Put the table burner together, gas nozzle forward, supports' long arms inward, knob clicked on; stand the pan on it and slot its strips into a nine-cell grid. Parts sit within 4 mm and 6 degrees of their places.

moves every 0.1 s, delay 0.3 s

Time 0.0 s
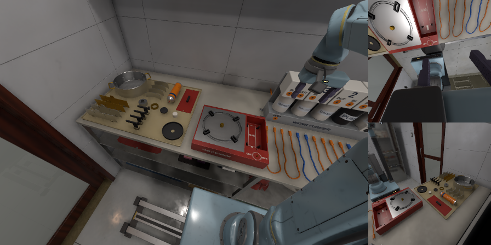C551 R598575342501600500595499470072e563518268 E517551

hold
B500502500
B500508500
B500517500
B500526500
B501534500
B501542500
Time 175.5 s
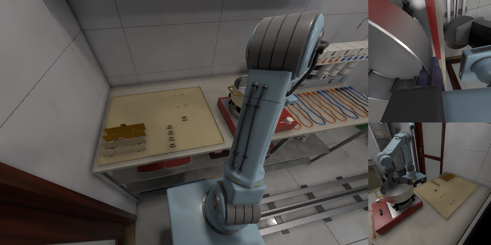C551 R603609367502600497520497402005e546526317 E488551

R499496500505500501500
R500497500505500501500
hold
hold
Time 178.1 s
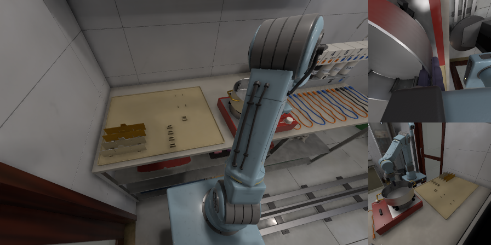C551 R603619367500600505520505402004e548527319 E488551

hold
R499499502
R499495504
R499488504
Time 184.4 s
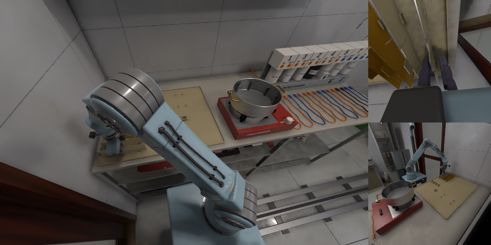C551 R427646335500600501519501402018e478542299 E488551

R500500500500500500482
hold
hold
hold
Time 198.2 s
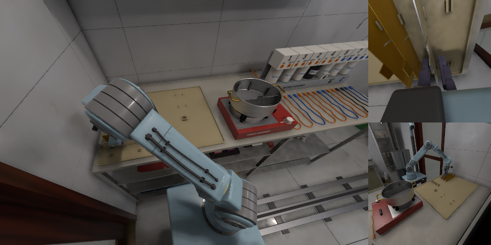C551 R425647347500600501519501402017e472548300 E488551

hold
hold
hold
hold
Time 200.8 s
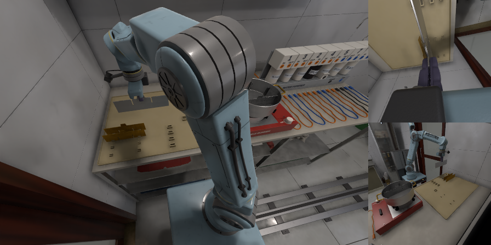C551 R463590359500600501520501402002e510523293 E488551

R551500517
R551499518
R552499518
R551500518
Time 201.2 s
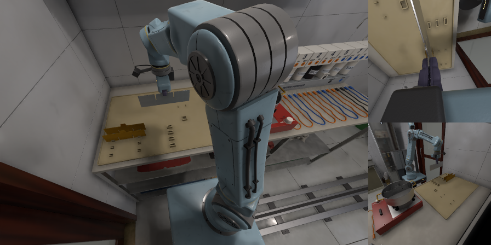C551 R486590366500600500520500402002e519520293 E488551

R551500518
R551500518
R551500518
R551500518e502504516
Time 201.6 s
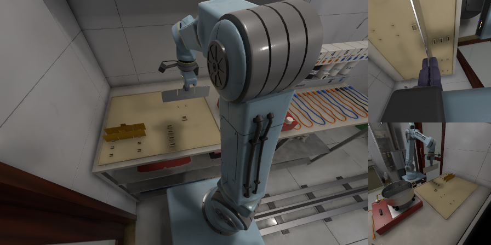C551 R508590374501600500520500402002e524520296 E488551

R551499518
R550499517
R552500518
R551500518
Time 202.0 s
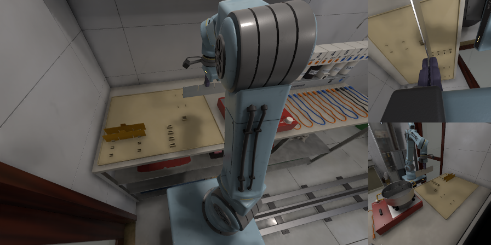C551 R531590382501600500520500402002e527521302 E488551

R551500518
R551500517
R551500518
R551500518
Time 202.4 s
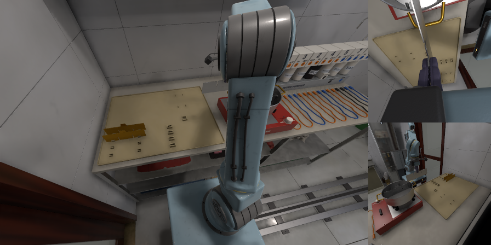C551 R554590389501600500520500402002e530524312 E488551

R551502518
R549503517
R541505514
R532506511
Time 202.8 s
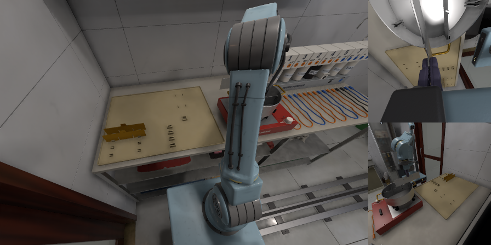C551 R576590396501600499520499402002e538530325 E488551

R517506506
R505506502
R500503500
R500501500500500499500
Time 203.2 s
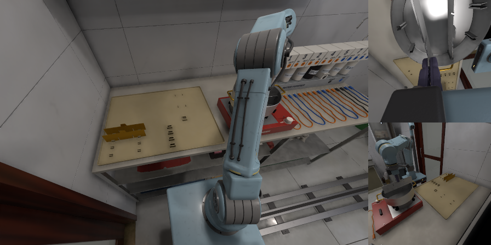C551 R595592402501600499520499402002e548537335 E488551

hold
hold
hold
hold
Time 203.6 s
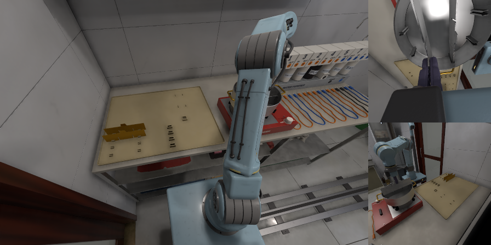C551 R596594403502600500520499402002e548538336 E488551

hold
R500503500
R501507500500500501500
R501509501
R501509501
R499509503
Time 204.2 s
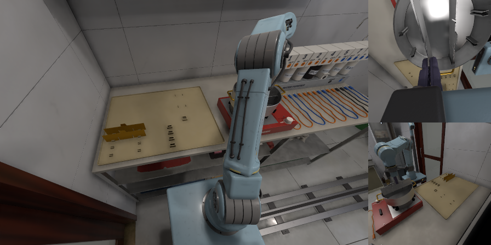C551 R596594403502600499520499402002e548538336 E488551

R498509505
R499510504
R500512501
R500517500
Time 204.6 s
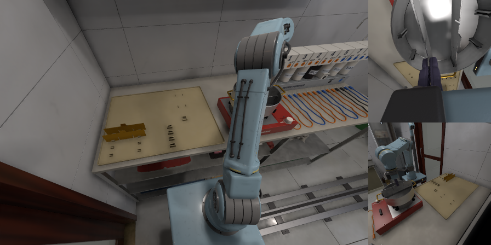C551 R596599404501600499520499402002e549539337 E488551

R500521500
R500523500
R500522500
R500519500
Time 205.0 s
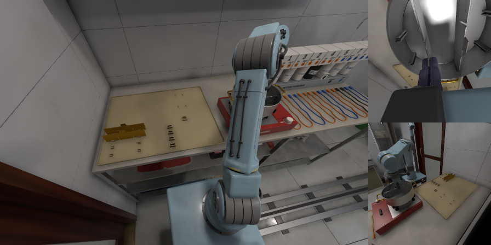C551 R596605405501600500520499402002e548541339 E488551

R500514500
R500507500
hold
hold
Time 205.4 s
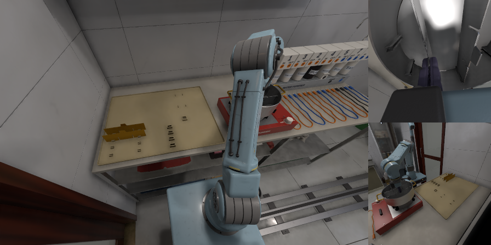C551 R596614405501600500520499402002e548542341 E488551

R500501500500501500510
R500501500500501500508
R500501500500500500500
hold
R500499501
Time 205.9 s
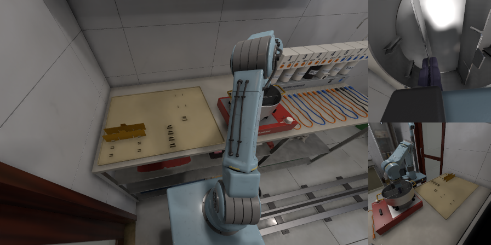C551 R596615405501600500520500402002e548543341 E488551

R499497504
R499489504
R499477502
R495474499500500500503
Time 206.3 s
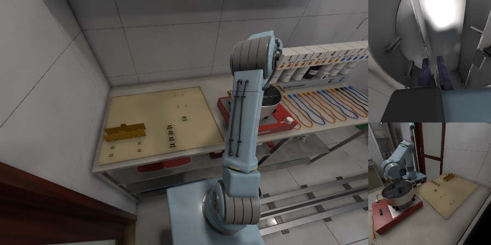C551 R596615405501600500520500402014e548543341 E488551

R486483497
R472491494
R459495490
R451496489
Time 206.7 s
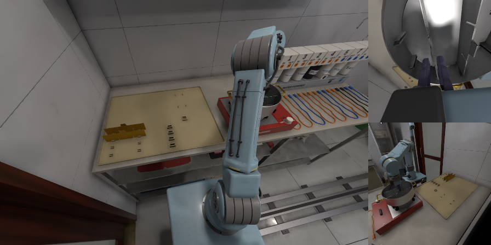C551 R595608406501600500519500402014e548542340 E488551

R449498489e470486480
R449499489
R448500488
R449500488
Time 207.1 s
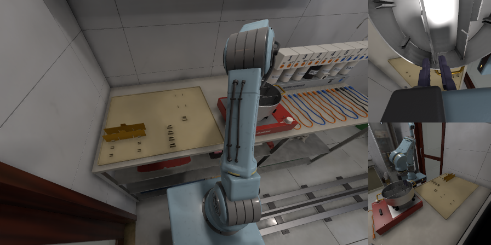C551 R579605402501600500519500402017e539535333 E488551

R449500489
R448500489
R449499488
R450500488
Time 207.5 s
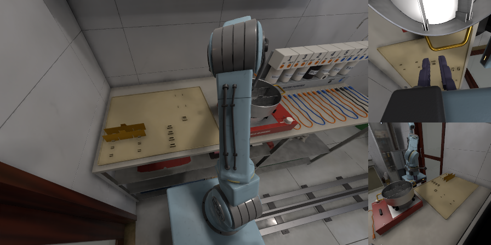C551 R556605398501600500519500402017e527530324 E488551

R449500489
R448500489
R448500489
R448500488
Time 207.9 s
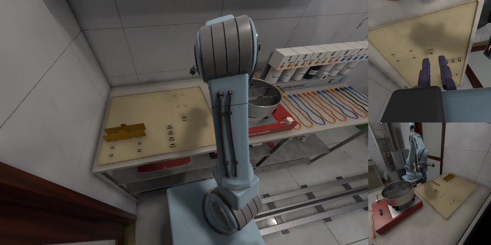C551 R534604393501600500519500402017e520528316 E488551

R449500488
R450500489
R449500489
R448500489
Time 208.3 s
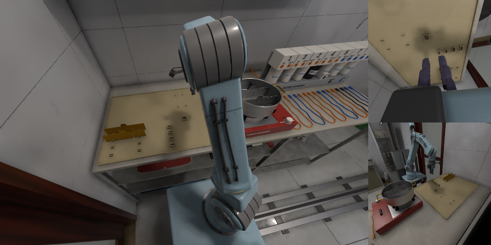C551 R510604388501600500519500402017e513527310 E488551

R448501488
R449500489e477509494
R449500489
R448500489
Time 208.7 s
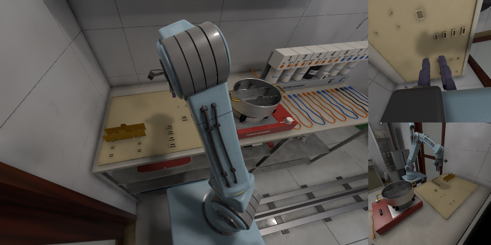C551 R488604383501600500519500402017e505528307 E488551

R448501489
R449502488
R449505489
R449509489
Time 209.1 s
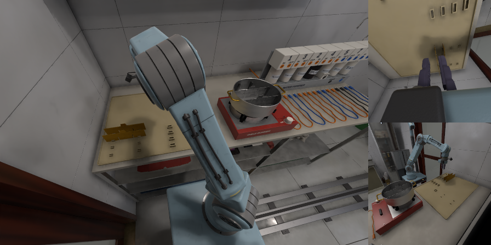C551 R465604379501600500519500402017e495532305 E488551

R451515489
R455522490
R459530491
R467538493
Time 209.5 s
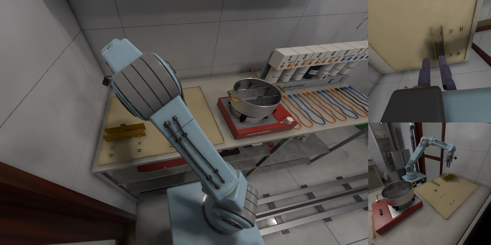C551 R443606374501600500519500402017e484539305 E488551

R476544495
R484544497
R492538498
R497527499
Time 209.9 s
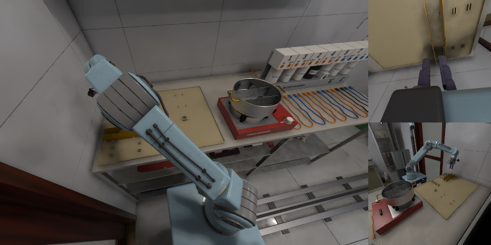C551 R425619370501600500519500402017e473550306 E488551

R500516500
R500506501
hold
hold
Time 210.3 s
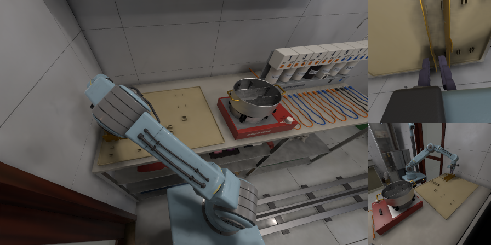C551 R420636369501600500519500402017e467557307 E488551

R501500500
hold
hold
hold
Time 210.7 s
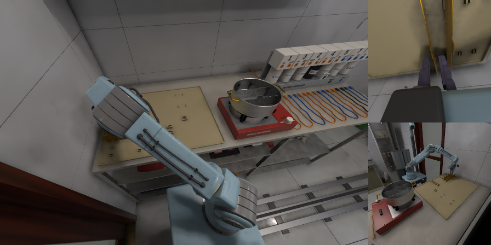C551 R420637369500600501519500402017e467557308 E488551

R500507499
R501515499500500499500
R501517500
R500515500
R500513499
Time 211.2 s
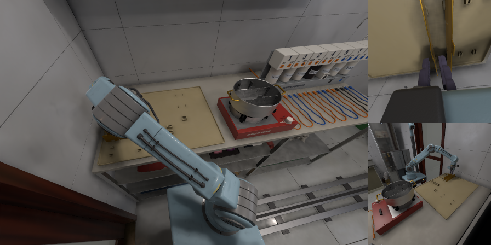C551 R420638369500600501519500402017e466558308 E488551

R500512498
R500508498
R500505498
hold
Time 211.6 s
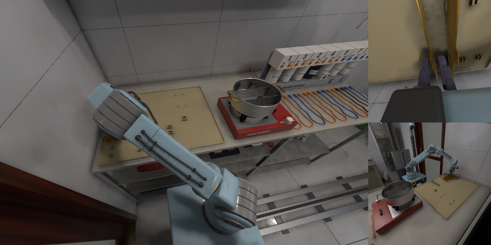C551 R421645369501600500520500402017e465560308 E488551

hold
R500500501501500500483
hold
hold
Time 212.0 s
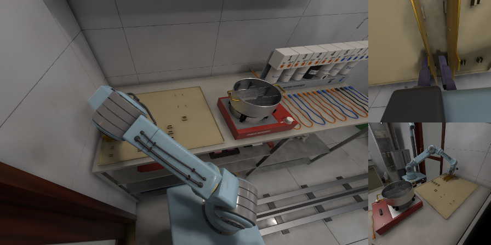C551 R421648368501600500519500402017e464561308 E488551

hold
hold
hold
hold
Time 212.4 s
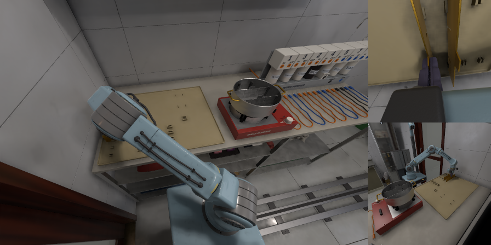C551 R421648368501600501519501402002e464561308 E488551

hold
R500491500
R501481500
R501472500500497500500
R501468500499494500500
R503458500499492500500
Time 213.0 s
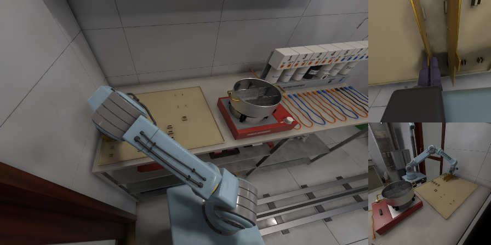C551 R421647368501600501519501402002e464560308 E488551

R506449501500489500500
R510446501500488500500
R513448502500488500500
R519450503500488500500
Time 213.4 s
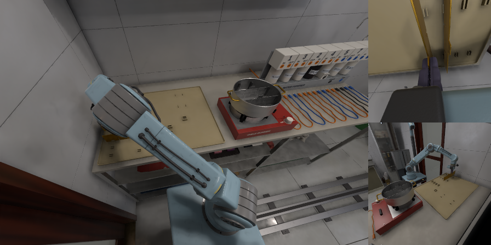C551 R422632368501600501527500404002e469554307 E488551

R526452504500488500500
R533457505499488500500
R539464506499488500500
R545473507500488500500
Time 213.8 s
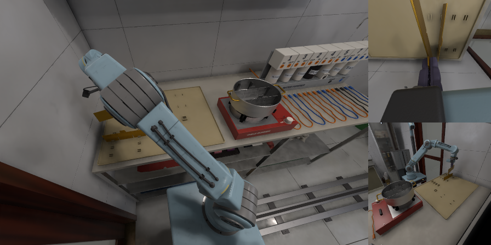C551 R427609369501600501544501410002e478545306 E488551

R550479508500488500500
R552488509500488499500
R553494509500488499500
R553498508500489500500
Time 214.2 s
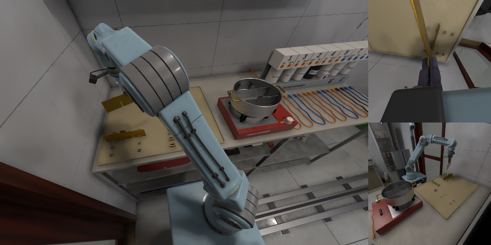C551 R444593372500600501560500420002e491534305 E488551

R554499509500489500500e525488495
R555500509500488500500
R554500508500488500500
R555500509500488500500
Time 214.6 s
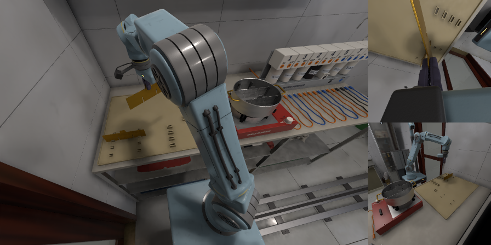C551 R467589375501600501574500432002e505527303 E488551

R553500509500488499500
R554499509500488499500
R554499508500489500500
R555500509500488500500
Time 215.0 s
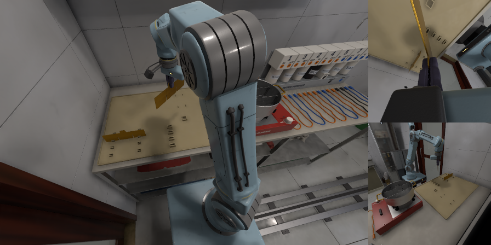C551 R491590379500600501585500447002e516523302 E488551

R554500509500488500500
R553500509500488500500
R554499509500488500500
R554499509500488499500
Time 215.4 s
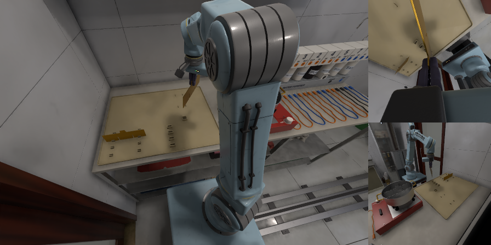C551 R515589382501600500593500463002e524521302 E488551

R554500509500488499500
R554500509501488500500
R554500509501488500500
R554500509500488500500
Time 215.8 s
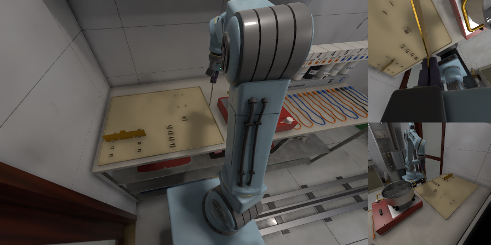C551 R539589386501600500598499481002e531522306 E488551

R554501509500488500500
R554501509500488500500
R553502508500488500500
R544505507501490499500
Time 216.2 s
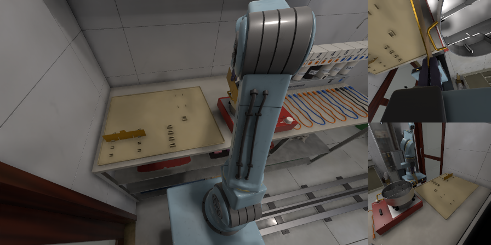C551 R563590390501600500600499499002e538524313 E488551

R532506505501493499500e511508514
R517506503500496500500
R506507502
hold
